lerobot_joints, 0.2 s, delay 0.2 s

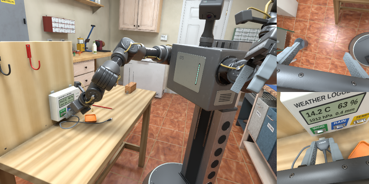R joints 99 -16 -131 55 -78 -9 25, 696 -98 864, 52 -48 -71, -67 -74 1, 31. L joints 28 128 15 141 -67 36 -70, 309 423 1150, 43 1 -90, -61 -73 -30, 110. Torso joints 646. Base. Camera 673 662 1242, -37 -87 -33, -93 36 8
{"right_j1.pos": 98.9, "right_j2.pos": -16.2, "right_j3.pos": -130.9, "right_j4.pos": 54.9, "right_j5.pos": -77.8, "right_j6.pos": -9.4, "right_j7.pos": 24.9, "right_grip.pos": 28, "left_j1.pos": 28.5, "left_j2.pos": 128.5, "left_j3.pos": 14.9, "left_j4.pos": 141.2, "left_j5.pos": -67.3, "left_j6.pos": 35.7, "left_j7.pos": -70.2, "left_grip.pos": 100, "t1.pos": 646.2, "forward.pos": 0.0, "left.pos": 0.0, "turn_left.pos": 0.0}

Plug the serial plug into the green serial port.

{"right_j1.pos": 97.2, "right_j2.pos": -17.9, "right_j3.pos": -134.1, "right_j4.pos": 52.7, "right_j5.pos": -78.2, "right_j6.pos": -12.9, "right_j7.pos": 26.0, "right_grip.pos": 0, "left_j1.pos": 28.5, "left_j2.pos": 128.5, "left_j3.pos": 14.9, "left_j4.pos": 141.2, "left_j5.pos": -67.3, "left_j6.pos": 35.7, "left_j7.pos": -70.2, "left_grip.pos": 100, "t1.pos": 646.2, "forward.pos": 0.0, "left.pos": 0.0, "turn_left.pos": 0.0}
